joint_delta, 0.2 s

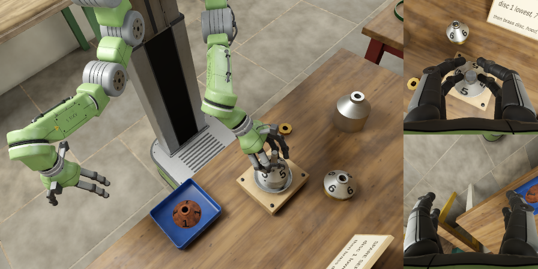R joints 59 -13 74 54 116 153 3, 299 -556 158, 0 0 -100, 59 81 0, 126, tips 18 -74 147, 18 74 147, -18 74 147, -18 -74 147. L joints -42 17 46 34 114 96 -54, 617 -91 137, 59 25 -77, 39 -92 -1, 19, tips 19 18 145, 18 -17 145, -18 -21 146, -18 21 146. Torso joints 765. Base. Camera 889 -471 943, -50 29 -81, 66 74 -14

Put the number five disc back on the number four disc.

Ri500500500m500500500r500500500 L499499491502504488511499t500501500m500505498r500495498 B500500500
